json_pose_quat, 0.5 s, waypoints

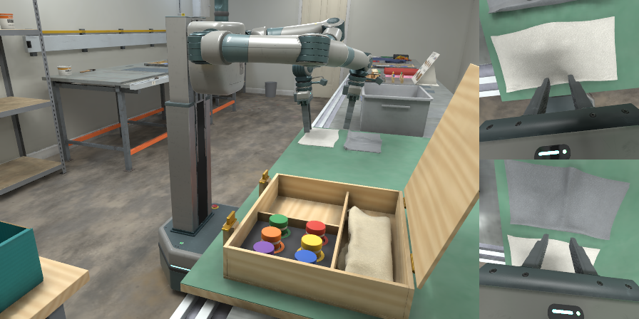R 618 3 68, -10 0 -99, 3 -100 0, 49. L 456 5 34, 15 0 -99, 2 -100 0, 42. Base. Camera 688 -1529 447, -32 88 -35, 94 34 1
{"right": {"position": [0.618, 0.003, 0.068], "rotation": [0.000, 0.999, 0.013, -0.051], "gripper": 0.049}, "left": {"position": [0.456, 0.005, 0.034], "rotation": [0.001, -0.997, -0.009, -0.076], "gripper": 0.042}, "base": [0.000, 0.000, 0.000]}

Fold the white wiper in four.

{"right": {"position": [0.602, 0.004, 0.063], "rotation": [-0.001, 0.998, 0.012, -0.060]}, "left": {"position": [0.455, 0.003, 0.013], "rotation": [-0.001, -0.997, -0.009, -0.077]}}
